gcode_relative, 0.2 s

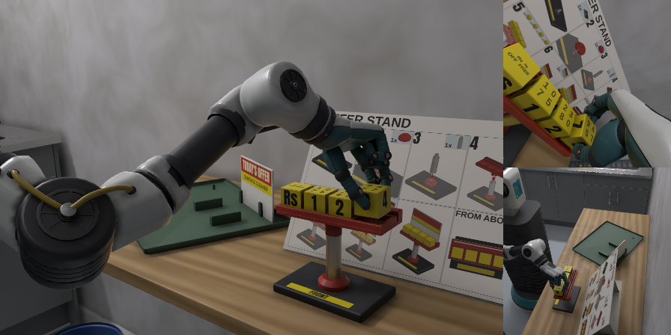R 537 -571 188, 17 -44 -88, 98 3 18, 36, tips 15 21 124, 23 71 126, 6 72 125, -10 43 56, -22 42 51. Base. Camera -141 -928 424, 73 64 -25, 65 -76 -4

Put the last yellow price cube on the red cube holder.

G91 G1 X1.0 Y-1.0 Z-5.6 A0.7 B0.2 C0.5 S20.7
